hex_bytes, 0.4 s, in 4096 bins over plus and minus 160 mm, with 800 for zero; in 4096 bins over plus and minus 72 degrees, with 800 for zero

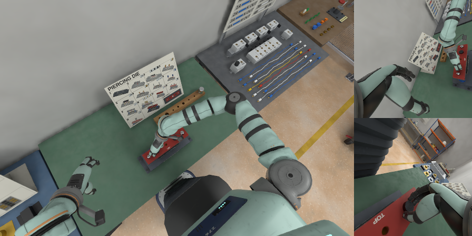R -34 857 148, 0 100 1, -63 1 -77, 23, tips 12 21 105, 20 58 105, 5 57 105. L -209 554 13, 0 100 0, 12 0 -99, 66, tips 12 0 104, 20 -79 105, 5 -79 105. Base. Camera 1844, 8 93 36, 100 -8 0

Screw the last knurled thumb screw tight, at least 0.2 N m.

7F58037FE7FE80036C9E87FC7DC80180181980280082E8027F97FA8038008008002FA800800800800800800800800800800800800
